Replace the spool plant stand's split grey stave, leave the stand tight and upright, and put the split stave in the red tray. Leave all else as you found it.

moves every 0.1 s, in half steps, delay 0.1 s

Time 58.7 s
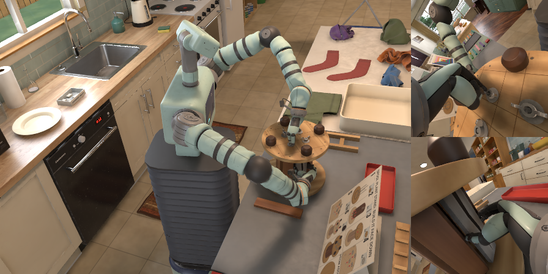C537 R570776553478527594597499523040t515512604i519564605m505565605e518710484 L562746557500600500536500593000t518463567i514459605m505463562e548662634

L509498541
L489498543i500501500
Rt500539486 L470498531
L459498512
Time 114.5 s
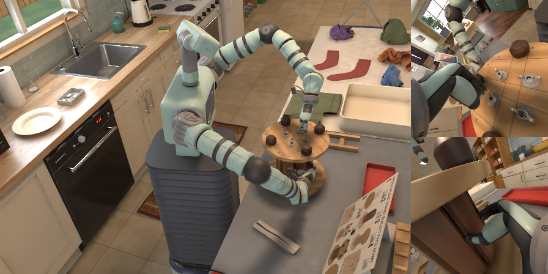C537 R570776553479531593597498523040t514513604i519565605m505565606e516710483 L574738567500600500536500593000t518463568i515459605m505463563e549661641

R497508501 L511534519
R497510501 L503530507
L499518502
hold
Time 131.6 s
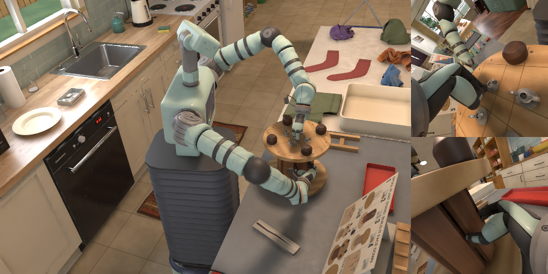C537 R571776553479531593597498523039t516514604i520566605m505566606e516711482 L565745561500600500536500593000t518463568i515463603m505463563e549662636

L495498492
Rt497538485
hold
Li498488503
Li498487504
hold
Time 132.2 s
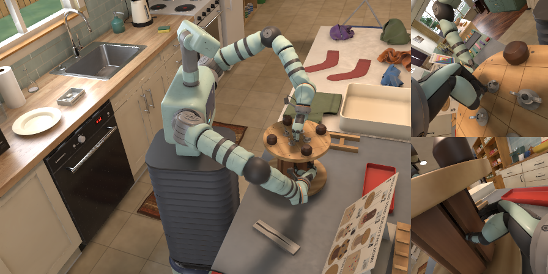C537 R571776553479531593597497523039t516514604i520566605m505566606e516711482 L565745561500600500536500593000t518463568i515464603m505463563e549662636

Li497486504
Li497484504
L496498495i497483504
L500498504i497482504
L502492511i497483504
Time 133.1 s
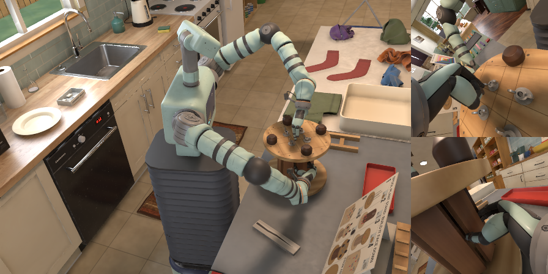C537 R571776553479530593597497523039t516514604i520566605m505566606e516711482 L564739565500600500536500593000t518463568i512446608m505463563e546657644

L452502574i501510498
L461514560i502511498
L477524535i501508498
L491528511i501504499
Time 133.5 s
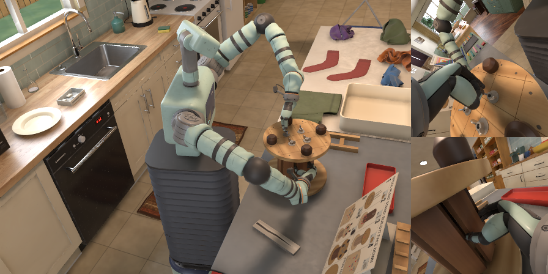C537 R571776553479531593597497523039t516514604i520566605m505566606e516711482 L555741579500600499536500593000t518463568i514454606m505463563e544654654

L497520501i501504499
Li501504499
Li500503499
hold
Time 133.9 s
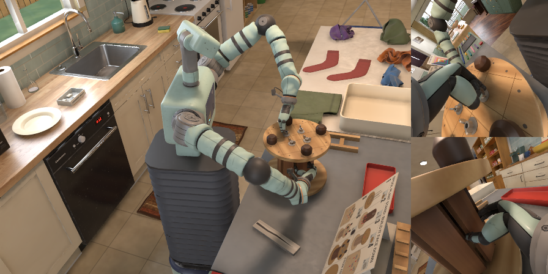C537 R571776553479531593597497523039t516514604i520566605m505566606e516711482 L554745580500600500536500593000t518463568i515459605m505463563e545656654

hold
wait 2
L510498514
L521500523
L530500512
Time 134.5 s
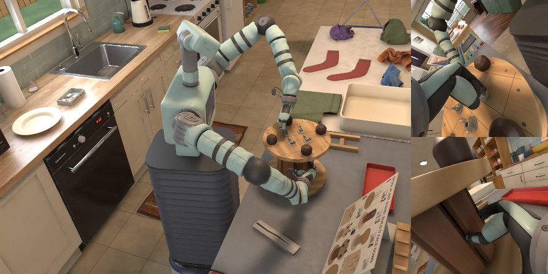C537 R571776553479531593597497523039t516514604i520566605m505566606e516711482 L556745582500600500536500593000t518463568i514460605m505463563e545656656

L537498495i500499500
L530498476
L516500460i500499501
L496500459i499496502
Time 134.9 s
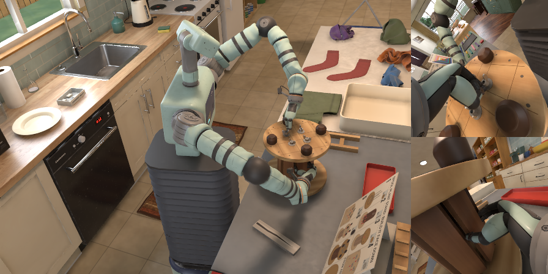C537 R571776553479531593597497522039t516514604i520566605m505566606e516711482 L562745580500600500536500593000t518463568i515462603m505463563e547659652

L476502468i499496502
L461500487
L458498506
L469498525
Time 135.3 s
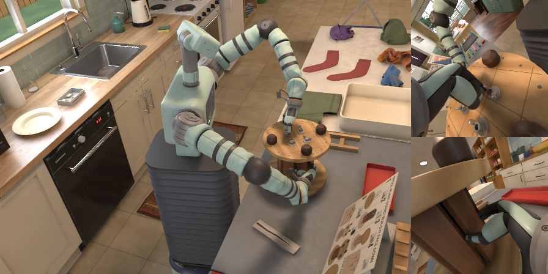C537 R571776553479530593597497523039t516514604i520566605m505566606e516711482 L557745575500600500536500593000t518463568i514460605m505463563e546657650

L484498540
L506498539
L524498530
L537500512
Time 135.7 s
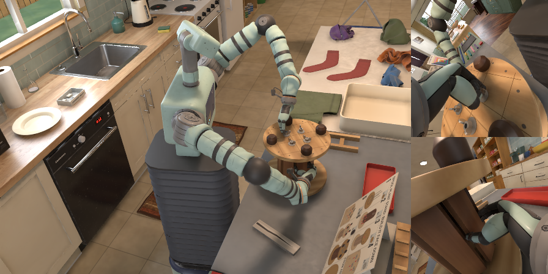C537 R571776553479531593597497523039t516514604i520566605m505566606e516711482 L555745582500600500536500593000t518463568i514456606m505463563e545656656

L539500494i501504499
L531498475i500504499
L514498459
L493500460
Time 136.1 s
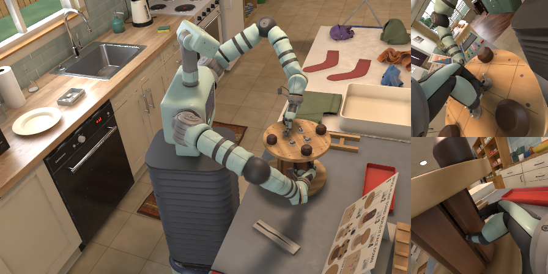C537 R571776553479531593597497523039t516514604i520566605m505566606e516711482 L562745579500600500536500593000t518463568i515463603m505463563e547659652

L473500468
L461500487i499497501
L458498506i499496501
L469498525i499496501
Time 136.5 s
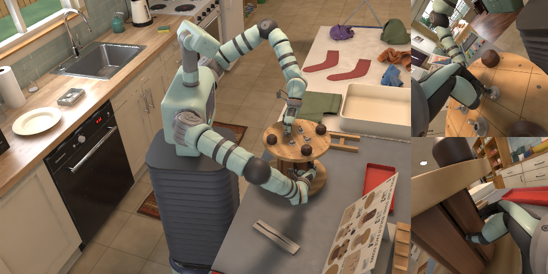C537 R571776553479531593597497523039t516514604i520566605m505566606e516711482 L558746575500600500536500593000t518463568i515463603m505463563e547658649

L485498538i499497501
L507498538i499496501
L525500531i500502499
L537500512i501505499
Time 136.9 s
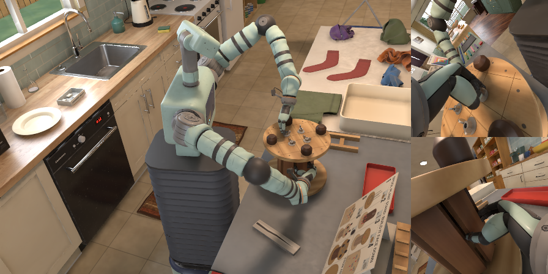C537 R571776553479531593597497523039t516514604i520566605m505566606e516711482 L555745582500600500536500593000t518463568i513454606m505463563e546657656

L540498493i501506498
L533498471i500504499
L514500459i499500500
L493500460i499498501
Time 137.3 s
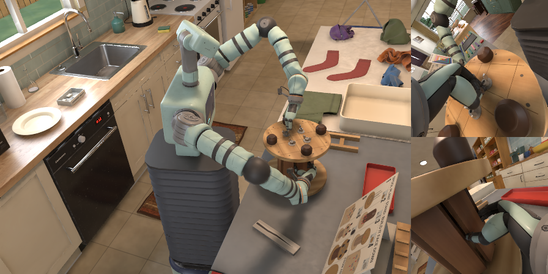C537 R571776553479531593597497523039t516514604i520566605m505566606e516711482 L562746579500600500536500593000t518463568i515463603m505463563e547659652

L473500468
L461500487
L458498506i499496501
L469498525i499496501
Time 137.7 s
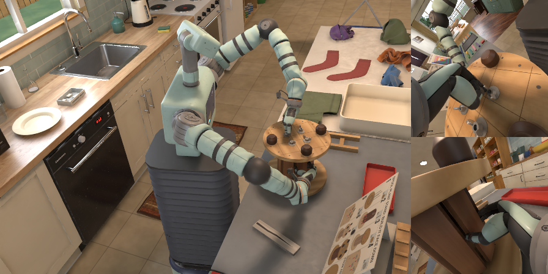C537 R571776553479530593597497523039t516514604i520566605m505566606e516711482 L557746575500600500536500593000t518463568i515461604m505463563e546657650

L485498538
L505494537
L519492526
L525494514
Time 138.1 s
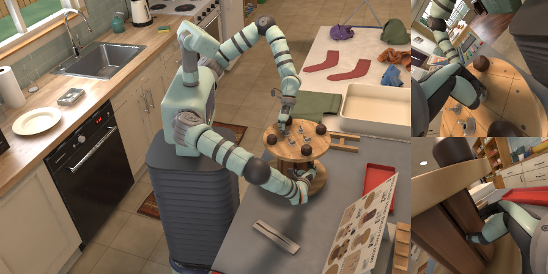C537 R571776553479531593597497523039t516514604i520566605m505566606e516711482 L555745582500600500536500593000t518463568i514458605m505463563e545656656

L526496505i500501500
L525498495
L522498488
L517498485
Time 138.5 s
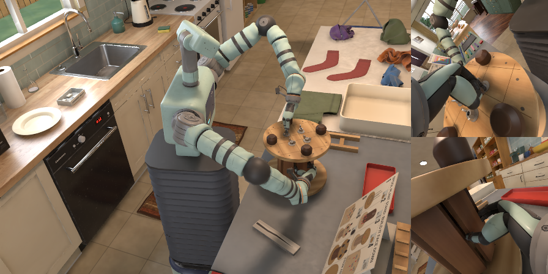C537 R571776553479531593597497522039t516514604i520566605m505566606e516711482 L560745582500600500536500593000t518463568i515460605m505463563e546658655

L510498480
L505498482
L501498484
L499498487
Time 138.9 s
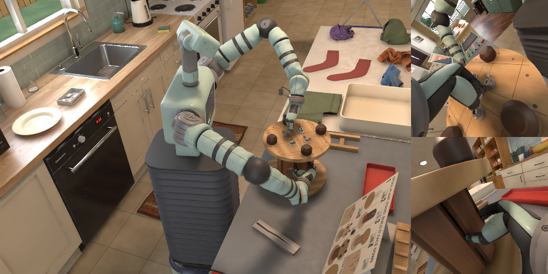C537 R571776553479531593597497523039t516514604i520566605m505566606e516711482 L562745579500600500536500593000t518463568i515464603m505463563e547659652

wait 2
Li498492503
hold
Li498491503
Li498490503
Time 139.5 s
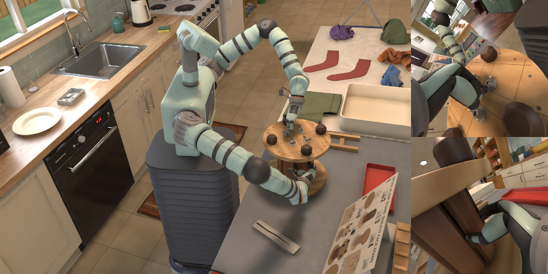C537 R571776553479531593597497523039t516514604i520566605m505566606e516711482 L562745579500600500536500593000t518463568i515465602m505463563e547659652

Li498489503
hold
Li498490503
hold
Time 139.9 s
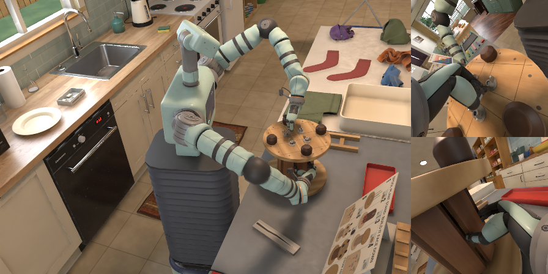C537 R571776553479531593597497523039t516514604i520566605m505566606e516711482 L562745579500600500536500593000t518463568i515464603m505463563e547659652

L498496489i498489503
L495498485i498488503
hold
hold
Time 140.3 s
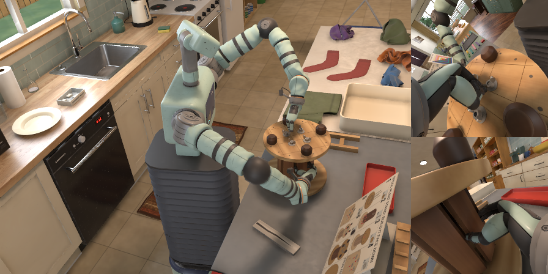C537 R571776553479531593597498523039t516514604i520566605m505566606e516711482 L562745578500600500536500593000t518463568i515464603m505463563e547659651

Li497486504
hold
Li497485504
Li497483505
Li497482505
Li496481505
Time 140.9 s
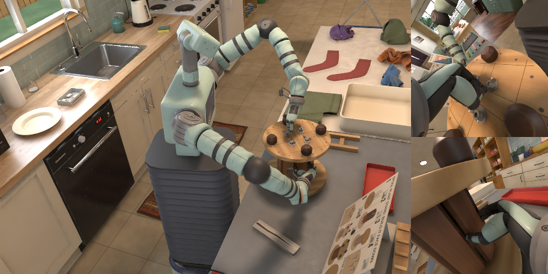C537 R571776553479531593597498523039t516514604i520566605m505566606e516711482 L562745578500600500536500593000t518463568i515465603m505463563e547659651

Rt498538485i497473493m500484495 Li496479505
Li496478505
Li496478505
Li496479504
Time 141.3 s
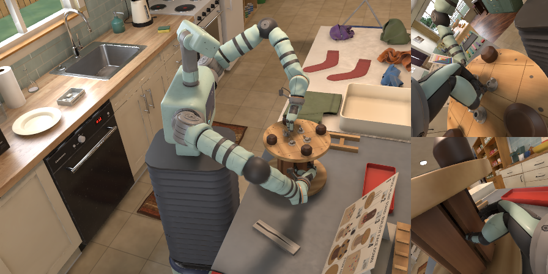C537 R571776553479531593597497523039t516514604i518566605m505566605e516711482 L562745578500600500536500593000t518463568i515462604m505463563e547659651

Li496479504
L498498496
L501494506i496478504
L505480508
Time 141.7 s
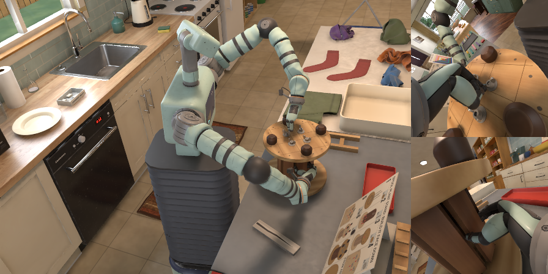C537 R571776553479531593597497523039t516514604i518566605m505566605e516711482 L562745579500600500536500593000t518463568i514458605m505463563e547658653

L508460505
L524468511i498490501
L545494519i500501500
L540518516i502513498
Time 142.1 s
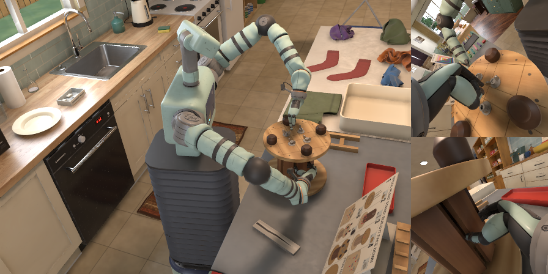C537 R570776553479531593597497523039t516514604i518566605m505566605e516711482 L567740582500600500536500593000t518463568i512444608m505463563e546658655

L517528506i502514497
L502522501i502511497
L497508501i501506498
Li500503499
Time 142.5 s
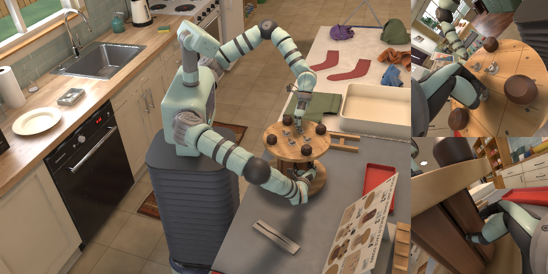C537 R571776553479531593597497523039t516514604i518566605m505566605e516711482 L571745583500600500536500593000t518463568i514458605m505463563e548661655

Li500501500
hold
hold
hold
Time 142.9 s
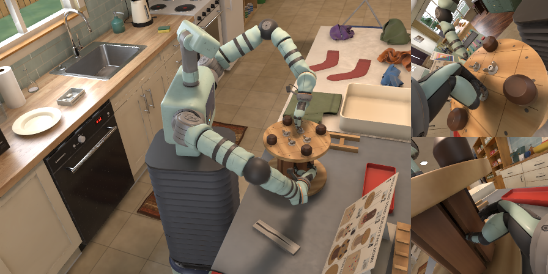C537 R571776553479531593597497523039t516514604i518566605m505566605e516711482 L571745583500600500536500593000t518463568i514460605m505463563e548661655

L513498513
L525498524
L531500511
L535500490
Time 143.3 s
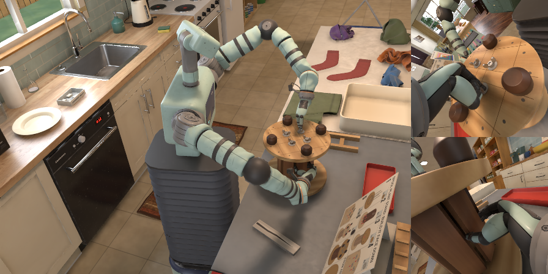C537 R571776553479531593597497523039t516514604i518566605m505566605e516711482 L575745586500600500536500593000t518463568i514459605m505463563e549663656

L526498471
L509500460i500501500
L486500462i500498501
L468500472
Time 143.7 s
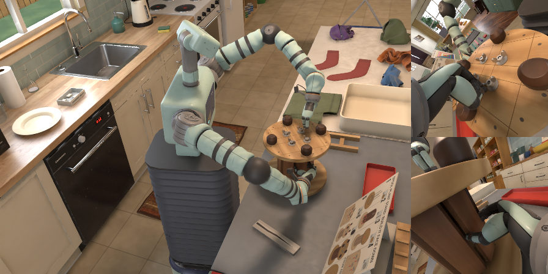C537 R571776553479531593597497523039t516514604i518566605m505566605e516711482 L578745579500600500536500593000t518463568i515464603m505463563e550665650

L459500493
L458498513i499496501
L470498531i499496501
L490498541
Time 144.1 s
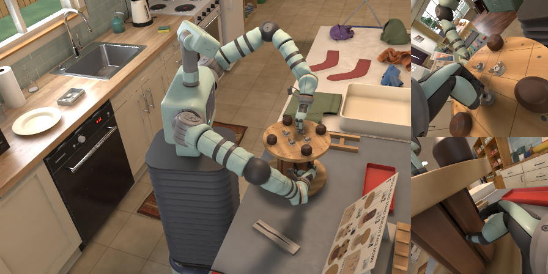C537 R571776553479531593597497523039t516514604i518566605m506566605e516711482 L570745581500600500536500593000t518463568i514459605m505463563e549662653

L514498538i499497501
L530498527
Rt497537485 L536500507i499500500
L538500486i500502499
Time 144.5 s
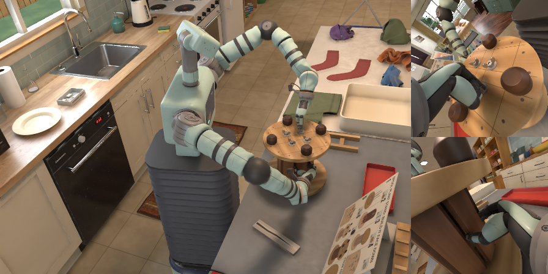C537 R571776553479531593597497523039t516514604i518566605m505566605e516711482 L575745586500600500536500593000t518463568i514456606m505463563e549664656

L527498470i500503499
L509500460i500501500
L486500462i499500500
L466500471i500499501
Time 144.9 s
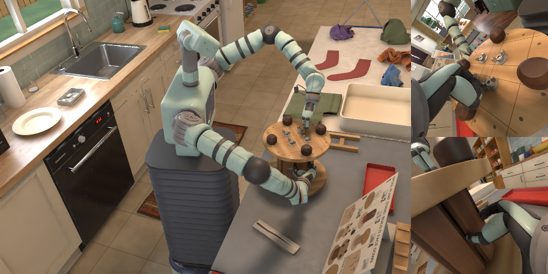C537 R571776553479531593597497523039t516514604i518566605m505566605e516711482 L578745580500600500536500593000t518463568i515463603m505463563e551665651

L458500492i499497501
L459498512
L472498529i499497501
L488498540
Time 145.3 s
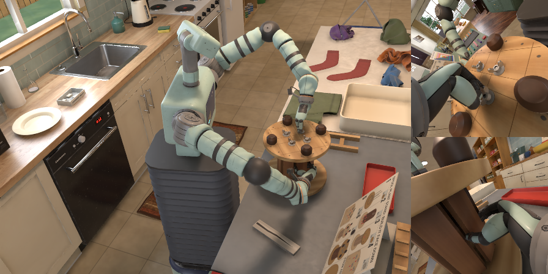C537 R571776553479531593597497523039t516514604i518566605m506566605e516711482 L571746581500600500536500593000t518463568i514457605m505463563e549662653

L511498538
L530500527
L539500506
L539498485
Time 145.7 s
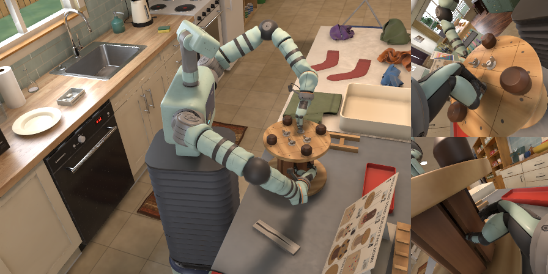C537 R571776553479531593597497523039t516514604i518566605m505566605e516711482 L574746586500600500536500593000t518463568i514456606m505463563e549663657

L525498469i500504499
L507500459
L485500461i500499500
L465500473
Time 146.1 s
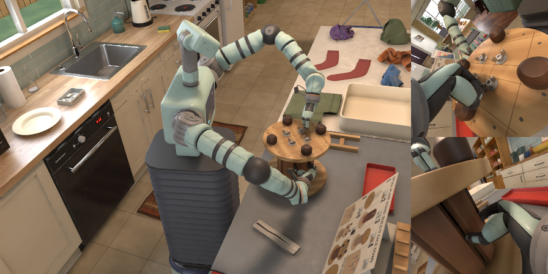C537 R571776553479531593597497523039t516514604i518566605m506566605e516711482 L578746579500600500536500593000t518463568i515465603m505463563e551666650

Rt496538486i499474493m499484496 L459500493i499496501
L458498513i499495502
L470498531e491484521
L488498540i500499501
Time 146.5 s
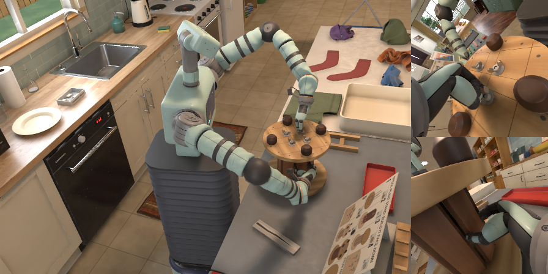C537 R571776553479530593597497523040t516514604i518566605m505566605e516711482 L571746580500600500536500593000t518463568i514459605m505463563e549663652

L509496534
L524494522i500503499
L527494510
L526496500i500505498
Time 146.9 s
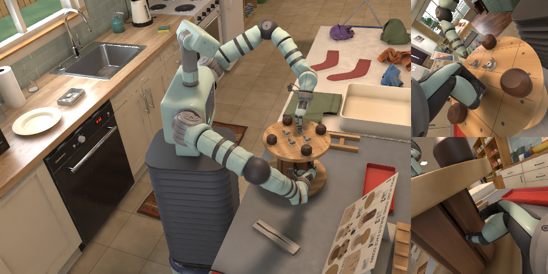C537 R571776553479531593597497523040t515514604i518566605m505566605e516711483 L574745586500600500536500593000t518463568i514456606m505463563e549662656

L523498491i501505498
L520498484
L515498481i499498501
L506498480i499497501
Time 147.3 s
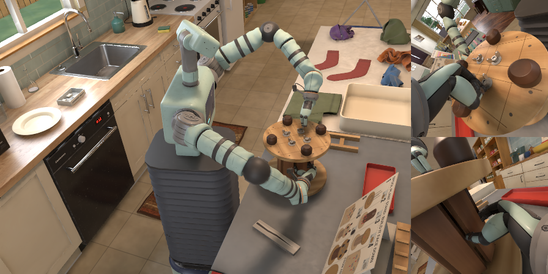C537 R571776553479531593597497523040t515514604i518566605m505566605e516711483 L578745584500600500536500593000t518463568i515464603m505463563e550664653

L500498481i499497501
L499498483i499496501
L499498487i498492503
Li498490504
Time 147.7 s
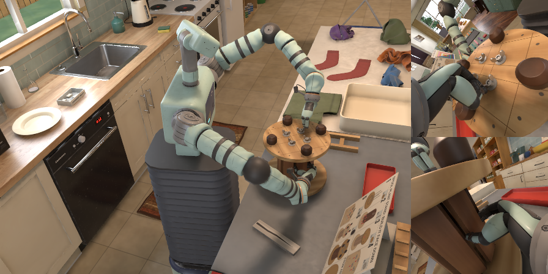C537 R571776553479531593597497523040t515514604i518566605m505566605e516711483 L579745582500600500536500593000t518463568i516469600m505463563e550665651

L497498493
hold
hold
Rt495538485
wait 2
L495498490
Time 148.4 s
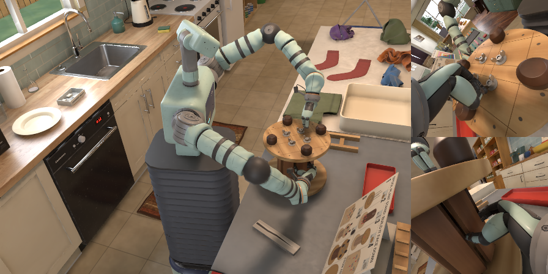C537 R571776553479531593597497523040t515514604i518566605m505566605e516711483 L579745581500600500536500593000t518463568i516469600m505463563e550665651

L492498483
hold
hold
hold
